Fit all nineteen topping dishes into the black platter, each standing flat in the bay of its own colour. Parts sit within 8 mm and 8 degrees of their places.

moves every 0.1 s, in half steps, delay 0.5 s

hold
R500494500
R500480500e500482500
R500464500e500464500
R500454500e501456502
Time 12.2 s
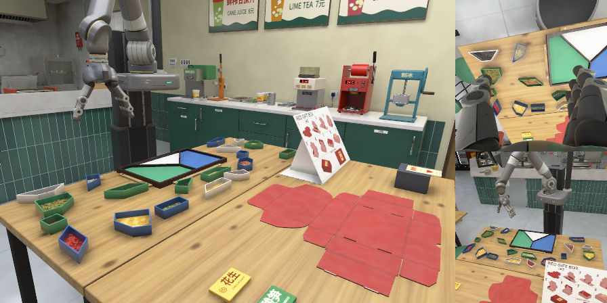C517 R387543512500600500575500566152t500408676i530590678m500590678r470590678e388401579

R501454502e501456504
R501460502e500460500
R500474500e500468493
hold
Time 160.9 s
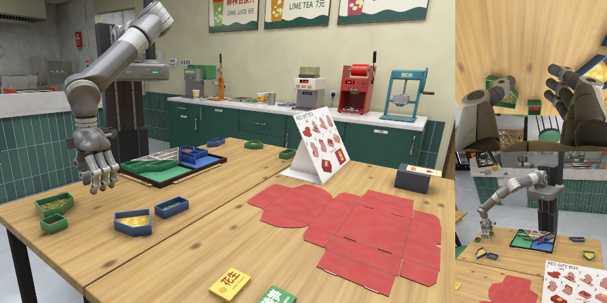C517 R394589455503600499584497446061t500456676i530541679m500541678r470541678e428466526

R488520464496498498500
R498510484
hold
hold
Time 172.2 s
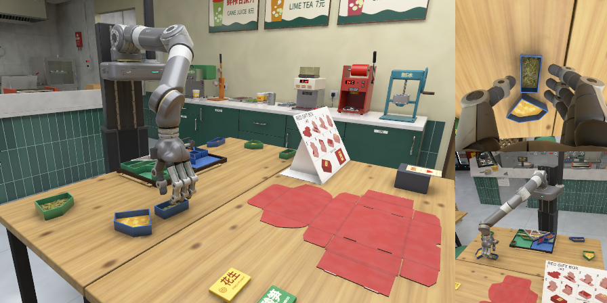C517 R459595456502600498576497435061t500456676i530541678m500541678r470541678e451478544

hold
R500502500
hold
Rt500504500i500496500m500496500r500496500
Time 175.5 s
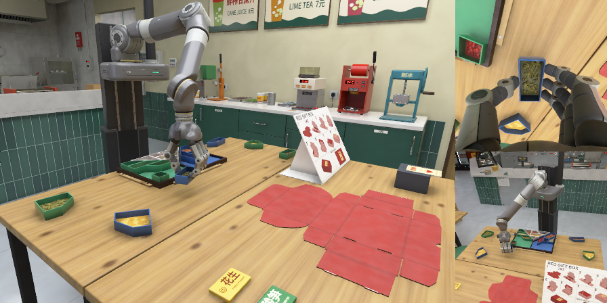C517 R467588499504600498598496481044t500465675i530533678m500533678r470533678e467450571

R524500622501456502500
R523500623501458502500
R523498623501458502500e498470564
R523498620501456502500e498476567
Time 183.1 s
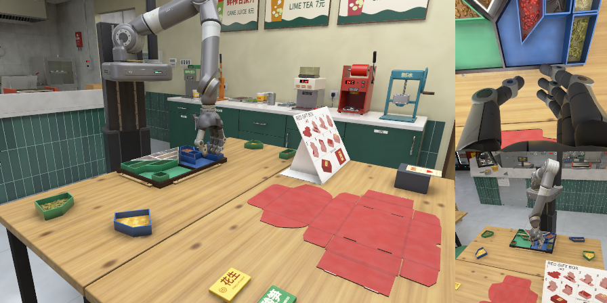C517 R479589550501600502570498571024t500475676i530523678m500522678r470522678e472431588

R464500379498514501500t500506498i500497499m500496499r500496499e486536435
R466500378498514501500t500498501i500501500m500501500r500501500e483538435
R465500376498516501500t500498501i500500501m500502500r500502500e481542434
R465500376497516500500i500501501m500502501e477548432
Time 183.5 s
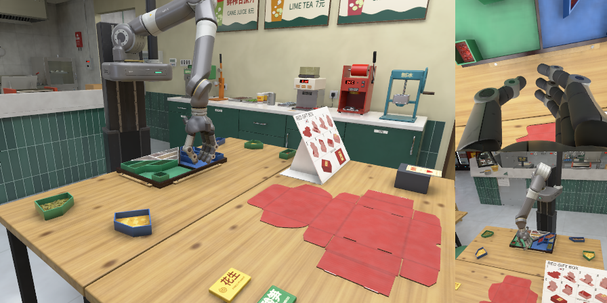C517 R471589523500600501578499563016t500479675i530520678m500519678r470519678e471437573

R464500379497514500500
R464500379498514501500
R465500376498516501500
R465504376496516501500e455562434
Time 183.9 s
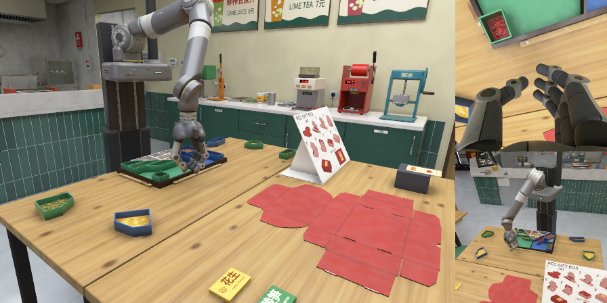C517 R464589496499600501584501554013t500481675i530518677m500517677r470517678e467446558

R464506379496514501500e447568433
R468510394498512501500e440570437
R473516408497512500500
R481522432497508500500
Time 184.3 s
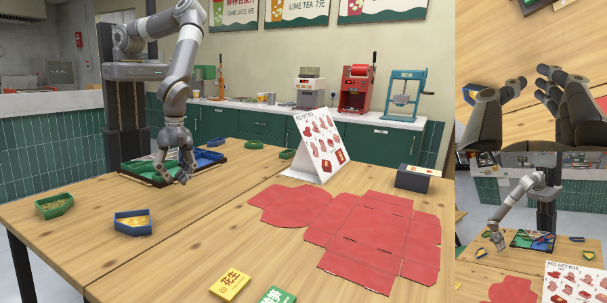C517 R456589469498600500590502544015t500480675i530519678m500519678r470519678e459458542

R488522454497506500500
R496514478
hold
R502500499
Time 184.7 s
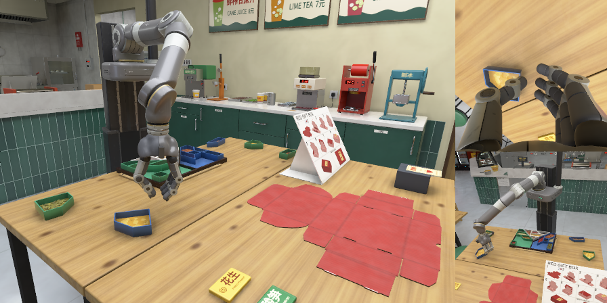C517 R448591444496600500594504534015t500480675i530519678m500519678r470519678e446474528

hold
hold
hold
hold
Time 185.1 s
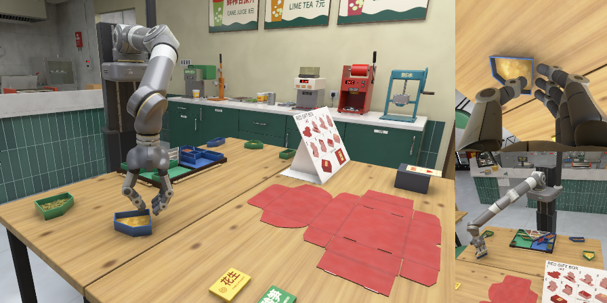C517 R446595436496600500595504530015t500480675i530519678m500519678r470519678e440481524

R503508500
R503520500
R501528502
R500530500500500497500
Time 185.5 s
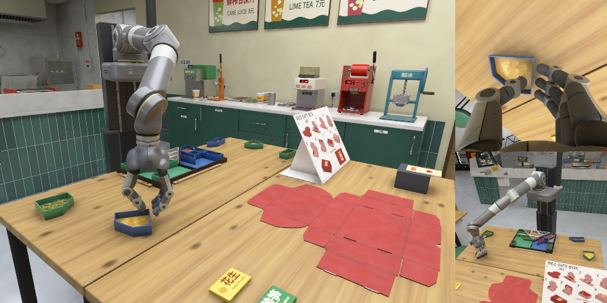C517 R446595436496600499595504530015t500480675i530519678m500519678r470519678e440481524

R500526500
R500516500
R500508500
hold
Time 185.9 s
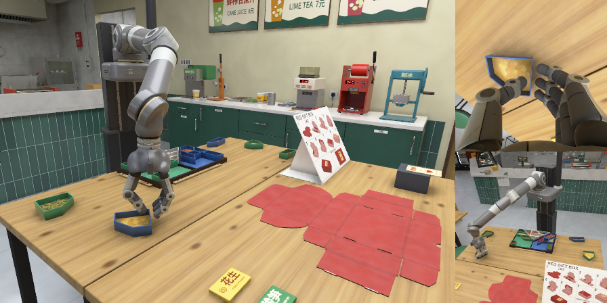C517 R446599436496600499595504530015t500480675i530519678m500519678r470519678e439484524

hold
Rt500503501i500496500m500496500r500497501
Rt500504501i500495500m500495500r500496501
Rt500504500i500495500m500495500r500495500
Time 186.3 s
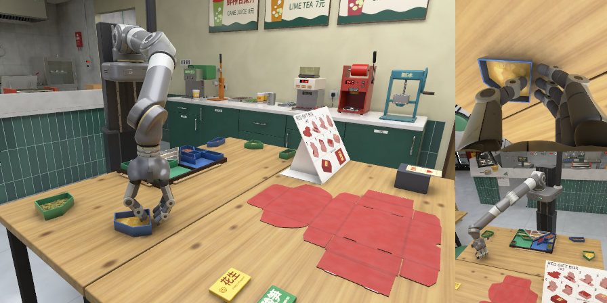C517 R446603436497600499595503530015t500480675i530519678m500519678r470519678e437487523

Rt500505500i500495500m500495500r500494500
Rt500505500i500495500m500495500r500494500
Rt500505500i500495500m500495500r500494500
Rt500501500i500498500m500498500r500498500
Rt500504498i500498499m500498499r500497499
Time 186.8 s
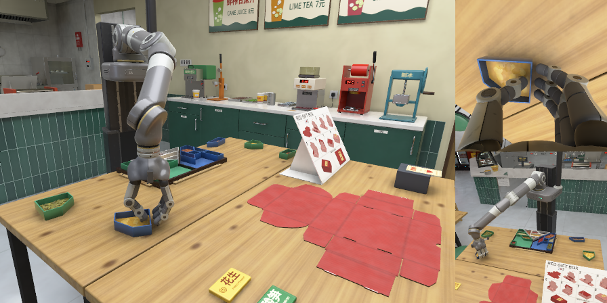C517 R446603436497600499595503530010t500482676i530515678m500515678r470516679e437487523

Rt500511495i500495497m500495497r500494497
Rt500517492i500492496m500492496r500491496
Rr500492496
R500496500t500516492i500492497m500491497r500491496
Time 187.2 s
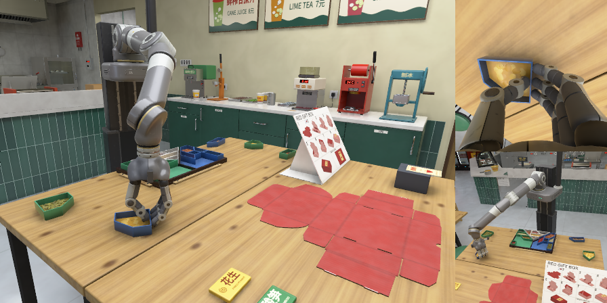C517 R446603436497600499595503530000t500487676i530510678m500510678r470510679e437487523

R500486500
R500470500
R500450500e521462512
R501436502
R504452512500502503500
R506474525500504503500
R514486545501508502500
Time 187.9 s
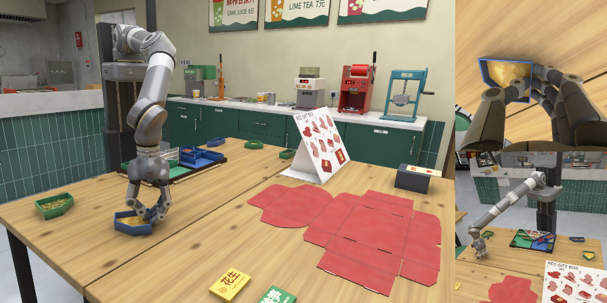C517 R446601436497600499595503530000t500488675i530510678m500509678r470509678e438484523

R519486566500514500500
R527492592501520502500e568450567
R533496613501522502500e575456579
R536498621501524502500
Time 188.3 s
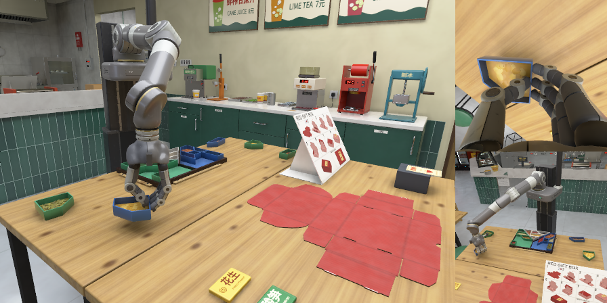C517 R447590438497600499596503529000t500488675i530509678m500509678r470509678e445475527

R534498622501526502500
R533500620501526502500
R534500622501524502500e549470591
R536500621502524503500e544478592
